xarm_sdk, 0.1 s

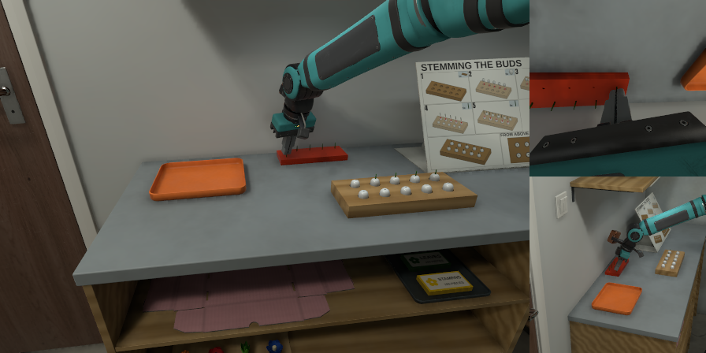R 861 3 831, 41 -1 -91, 3 100 0, 1. Camera 107 411 1155, 82 -37 -43, -42 -91 -3
arm.set_servo_cartesian([861.0, 3.2, 830.7, -179.9, 24.1, 178.3])
arm.set_gripper_position(10)

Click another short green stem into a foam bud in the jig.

arm.set_servo_cartesian([860.7, 3.9, 840.6, -179.9, 24.1, 178.3])
arm.set_gripper_position(2)
